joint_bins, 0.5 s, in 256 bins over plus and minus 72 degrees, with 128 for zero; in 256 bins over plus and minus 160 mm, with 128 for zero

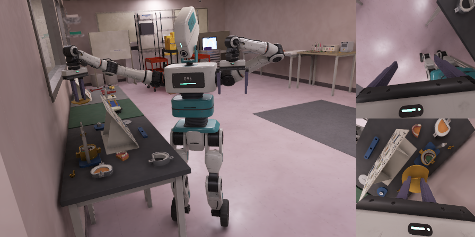R joints 125 55 -103 46 -87 116 -78, 474 -551 1185, -1 0 -100, 92 -39 -1, 32. L joints 153 62 -116 118 129 -104 55, 312 278 1173, 0 0 -100, 0 -100 0, 128. Torso joints 383. Base. Camera 1699 344 1498, -91 -25 -32, -24 97 -7

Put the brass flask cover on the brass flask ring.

128 128 128 128 128 128 128 40 128 128 128 128 128 128 128 255 128 105 126 147
